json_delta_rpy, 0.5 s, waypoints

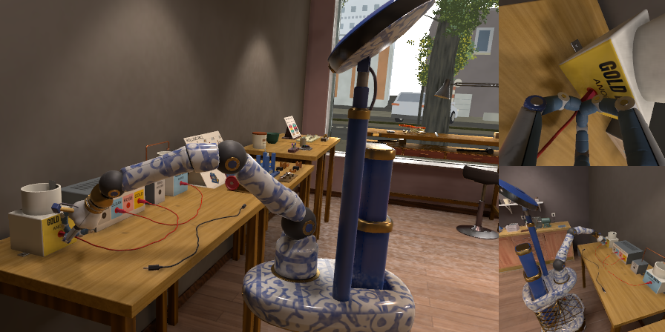R 753 118 911, 65 -25 -72, 3 -94 35, 1, tips 0 -9 133, 3 3 128, -10 6 133. Base. Camera 209 1230 1374, 1 -98 -20, -100 -2 4

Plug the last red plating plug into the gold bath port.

{"arm": {"position": {"x": -3.7, "y": -0.1, "z": -0.1}, "rotation": {"roll": -0.1, "pitch": -0.6, "yaw": 0.0}, "grip": 0.05, "thumb": {"thumb_x": 0.0, "thumb_y": 18.4, "thumb_z": -14.5}, "index": {"index_x": -13.0, "index_y": -8.2, "index_z": -13.8}, "middle": {"middle_x": 23.4, "middle_y": -14.3, "middle_z": -21.7}}, "base": {"forward": 1.1, "left": -0.2, "turn_left": -0.1}}
